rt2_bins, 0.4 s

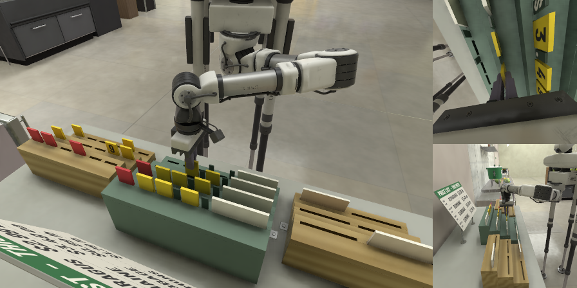R 605 -126 131, 0 -1 -100, 95 -31 0, 5. Base. Camera 1110 -39 623, -77 -3 -64, -5 100 1

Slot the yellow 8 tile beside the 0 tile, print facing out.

0 127 128 126 128 128 128 255 128 128 128
